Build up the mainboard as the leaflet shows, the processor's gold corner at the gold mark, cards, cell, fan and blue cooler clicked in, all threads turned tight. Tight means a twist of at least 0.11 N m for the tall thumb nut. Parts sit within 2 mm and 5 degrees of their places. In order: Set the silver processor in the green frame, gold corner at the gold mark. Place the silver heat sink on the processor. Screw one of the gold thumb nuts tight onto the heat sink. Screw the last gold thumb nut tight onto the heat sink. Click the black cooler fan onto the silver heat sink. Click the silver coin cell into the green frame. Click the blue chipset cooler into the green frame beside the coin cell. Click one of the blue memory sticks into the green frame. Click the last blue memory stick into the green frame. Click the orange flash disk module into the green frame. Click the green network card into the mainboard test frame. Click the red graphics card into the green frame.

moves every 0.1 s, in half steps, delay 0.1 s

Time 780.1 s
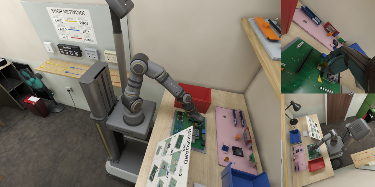C544 R581691378500600500583500444012t513526605i520551606m505551606e497596402

R501498498500612500500t501513496i499495498m500494497
R502500500498622500500t502516494i499493497m499493496
R502500500500624500500
R500500500500626500500t503517494i498493498m500493497
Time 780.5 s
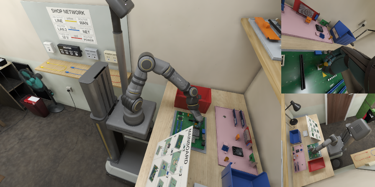C544 R581691378500600500527500404010t511527604i520549605m505550605e506600413

R500498498500626500500t504516495
R500498498500626500500
R501500498500624500500m499493497
R501500498502624500500
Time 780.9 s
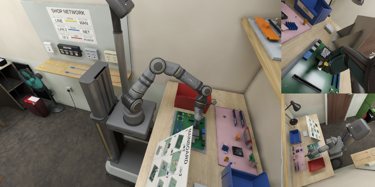C544 R581691378500600499449500414010t512528604i520550605m506550605e521611421

R500500498502622500500
R500500498502594500500
R500500498502554500500t503513496m500494498
R500500498502498500500t501506498i500497499m500498499
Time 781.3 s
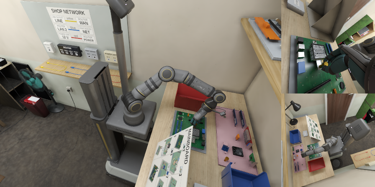C544 R582691378500600500406500466009t512528604i520550606m505549605e534622417

R500500498500450500500t500499500i500501500m500501500
R500500498500410500500
R500498498500388500500t500499500i500502500m500502500
R500498498500378500500t499498500i500502500m500503500
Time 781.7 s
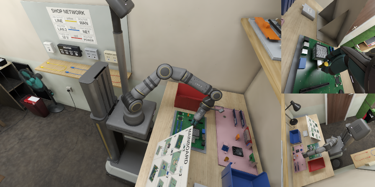C544 R582691378500600500422500437013t513526605i520552606m505551605e531619419

R500498498500376500500t499497500i500503500m500504500
R500498498498376500500
R500498498500376500500t500499500i500502500
R502500500500376500500
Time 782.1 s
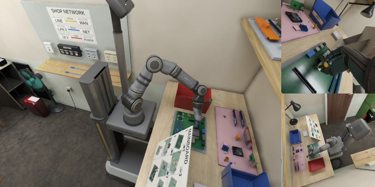C544 R581691378500600500491500400019t512523605i520555606m505555605e516607420

R502500500500376500500
R500500500500378500500
R500502500502382500500t501501500i500498500m501500500
R500500498502408500500t501506500i500494500m501495500
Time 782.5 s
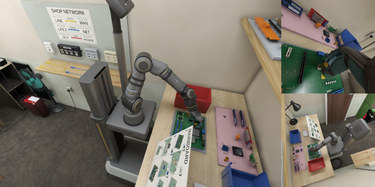C544 R581691378499600500565501424019t512523605i520555606m505555605e502598409

R501498498500444498500i500494500
R501498498500494498500t500505500i500493500m500495500
R502500500500542500500t500501500i500498500m500499500
R502500500500582500500t500508497i499495498m499497498
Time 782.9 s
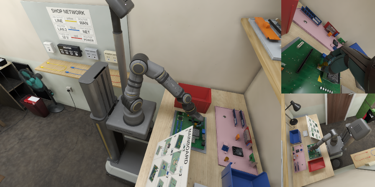C544 R581691378500600500584500446012t513526605i521550606m506551606e497596402

R501500498500608500500t501514495i498493497m499494497e549524575
R501498498500620498500t502515495
R501498498500624500500t502513496m500495498
R500498498500626500500t503514496
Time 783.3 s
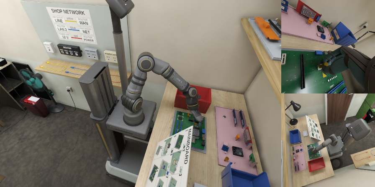C544 R582691378500600500531500405010t512527604i520549606m505550605e505600413

R500498498500626500500t503516494i499493497m500494497
R500498498500624500500t503517494
R500498498500624500500t503516494
R500498498502624500500i498492497
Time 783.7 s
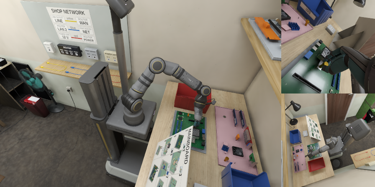C544 R582691378501600500452500412009t512528604i521549605m505551605e520611422

R500498498502624500500
R500498498502600501500
R500498498500562502500
R498498499500528502500
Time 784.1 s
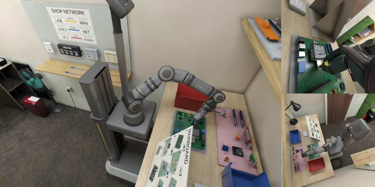C544 R582691378500600500406500465009t513529604i520550605m505551605e534622418

hold
hold
R498498499502494500500t502514495
R498498499501468498500t501507498i499496499m500497499
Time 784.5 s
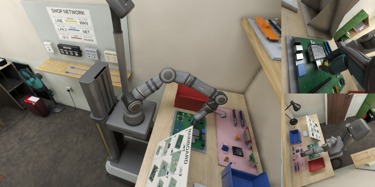C544 R582691378499600500404499472009t513528604i520550605m505551605e536624416

R498498499500436498500t500499500i500501500m500501500
R498498499500404500500
R500498498498386500500t499499500i500502500m500502500
R500498498500376500500t499499500i500502500m500503500
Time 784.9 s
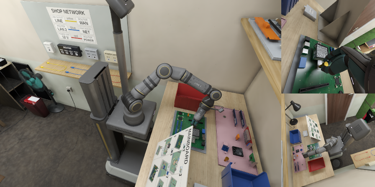C544 R582691378500600500425500434013t513526605i521551606m505552605e531619420

R500498498500374500500t499498500i500503500m500503500
R500498498500374500500m500501500
R500498500498374500500
R500500500500376500500
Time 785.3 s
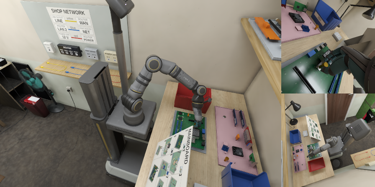C544 R582691378500600500495500400018t512524605i521554606m505554605e516607421

R500500500500376500500
R501500498500380500500i500501500m500501500
R500500500502386500500t500502500i499497500m500499501
R501500498501414498500t500506500i499494500m500496501
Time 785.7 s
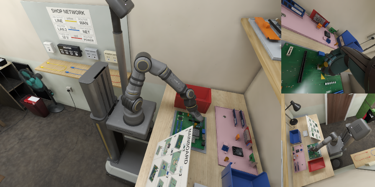C544 R581691378499600500568500427018t512524605i520555606m505554605e501598409

R501498498500452498500i500494500
R501498498500504500500t500503500i500494500m500494500
R502500500500552500500t500500499i500499499m500494499
R502500500500590500500t501507498i499495498m500497498
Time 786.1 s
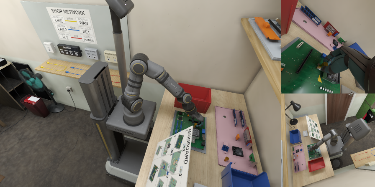C544 R581691378500600500583500444012t512526605i521550606m506551606e497596402

R501500498500612500500t502514496i499494498m499495497
R500498498500622500500t502519494i498492497m499493496
R500498500500626500500
R500498498498626500500
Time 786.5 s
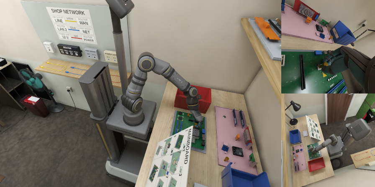C544 R582691378500600501527501404010t512527605i520549605m505550605e506600413

R500500498500626500500
R500500498500624500500t503517494i499492497
R500500498500624500500
R500500500500624500500
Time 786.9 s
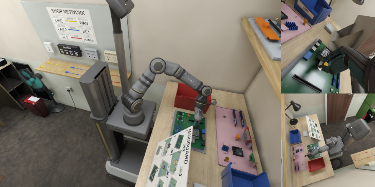C544 R582691378500600500449500414009t512528605i520549605m505550605e521611422

R500500498500622500500
R500498498502592500500
R500498498502552501500t503514496i498493498
R498498499502496500500t501506499i499497499m500497499
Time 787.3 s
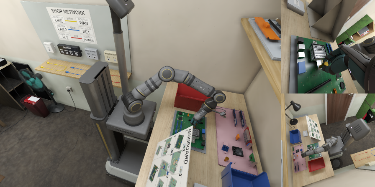C544 R582691378500600499407500463009t512528604i521549605m505550605e534623417

R498498499500450500500t500499500i500501500m500501500
R498498499500412500500t500499500
R500500498500390500500t500499500i500502500m500502500
R500498498500378500500t500499500i500502500m500503500
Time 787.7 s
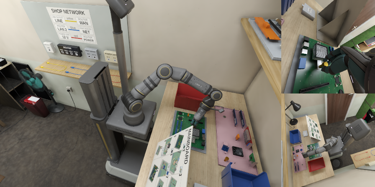C544 R582691378500600500417500444012t512526605i521551606m505551605e531620419

R500498500500374500500t500497500i500504500m500504500
R500498498498374500500t499497499e412434493
R500500498498374500500t500498499
R500500498500376500500
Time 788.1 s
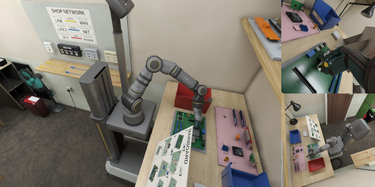C544 R581691378500600500492500400019t512523605i521554606m505555606e516607421

R500500500500376500500t501500500i499501500
R502500500502380500500i499500500
R500500500502384500500i499498500m501499500
R501500498502408500500t500505501i500494500m501494500
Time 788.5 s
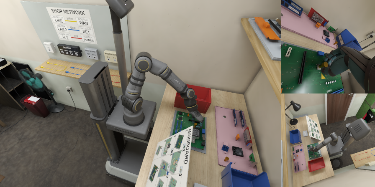C544 R581691378499600500565501424020t512523604i520555606m505555606e502598410

R501498498500442498500t500505500i500494500
R501498498500494498500t500505500i500493500m500494500
R502500500500542500500t500502499i500498499m500498499
R502500500500582500500t501508498i499496498m499497498
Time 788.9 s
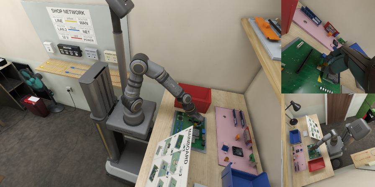C544 R581691378500600500586500448012t513526605i521550606m506551606e497596402

R502498500500608500500t502514496i498493497m499494497
R502498500500622498500t503517494i498492497m499492496
R500498500500626500500m500493497
R500498498500626500500t503517494i498492497
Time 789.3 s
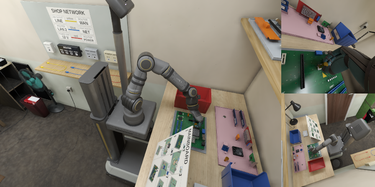C544 R581691378500600500531500405010t512527604i520549605m505549605e505599413

R500498498500626500500
R500498500500626500500
R500498500500626500500
R500500500500626502500
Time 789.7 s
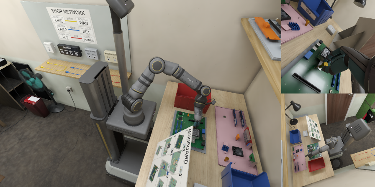C544 R581691378501600500453500412010t512528604i520549605m506550605e520610422

R500500498500626502500
R500498498502602500500
R500498498502562500500
R500498500502528500500
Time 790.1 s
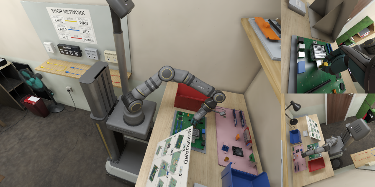C544 R582691378500600500406500465010t512528604i520549605m506550605e534622418

hold
R500498500500502500500
hold
hold
R500498498500468500500t502511497i499494498m499495498
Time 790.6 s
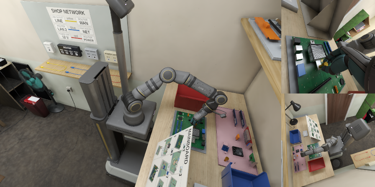C544 R582691378500600500404500472010t512528604i520550605m506550605e536624416

R500498498500434500500t501503499i500498499m500498499
R500498498500402500500t500499500i500501500m500501500
R500498498500386500500t499499500i500501500m501502500
R500498498500378500500t499498500i500502500m500502500
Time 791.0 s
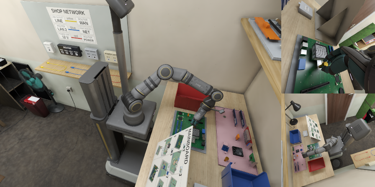C544 R581691378500600500419500441012t513526605i520551606m505550605e531619420

R500498498500376500500t499498500i500502500m500503500
R500500498500376500500t500497500i500503500m500503500
R501500498500374500500t500498500i500503500m500503500
R502500500500374498500t501499500
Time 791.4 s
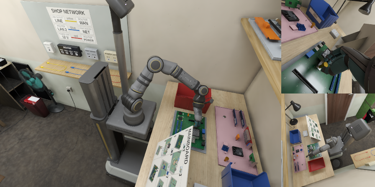C544 R581691378500600500485500401017t512524605i520553606m506554605e516607421

R500500500500376498500
R500500500500380500500
R500500500500386500500t500503500i500497500m500498500
R501498498500414500500t500506500i500494500m500495500
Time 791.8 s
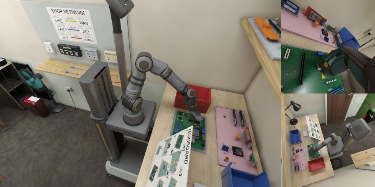C544 R581691378500600500561500421020t513523605i520555606m506555605e501597409

R501498498500452498500i500494500m500495500
R501500498500506500500t500505500i500494500m500494500
R501500498502552500500t500502499i499498499m500499499
R501500498502590500500t501507497i499496498m500497498e536516561
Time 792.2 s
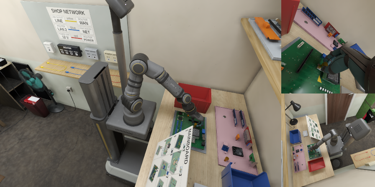C544 R581691378500600500585500448012t513526605i521550606m506551606e497596402

R501500498500610500500t502513496i498494498m499495497
R501498498498622500500t502514496i499494498
R500498498498624500500
R500498498500626500500t502515495i499494498m500495498
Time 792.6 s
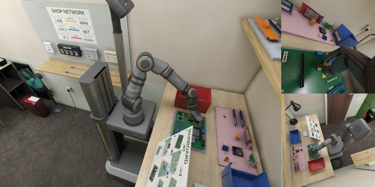C544 R582691378500600500536500407010t512527605i520549605m505550605e506600415

R500500498500624500500t502516495m500494498
R500500498502624500500t503517494i498493497m500494497
R500500498502624500500m500493497
R500500498502626500500
